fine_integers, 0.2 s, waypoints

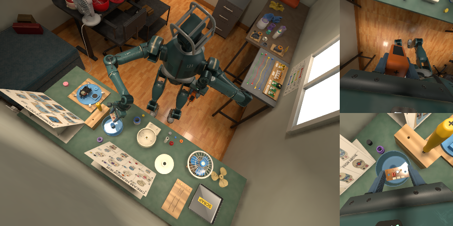R 566 -314 153, 38 -38 -84, -71 -70 0, 61. L 272 160 321, 0 1 -100, -25 -97 -1, 42. Base. Camera 910 0 1273, -42 4 -91, -30 94 18
56613,-31420,15349,26047,-10882,7591,6081,27182,15954,32148,-31107,3929,-14,4185,0,0,0

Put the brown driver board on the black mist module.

54704,-32356,16749,26238,-10561,7648,5083,27182,15958,32241,-31105,3928,-18,3189,-31,-9,-2
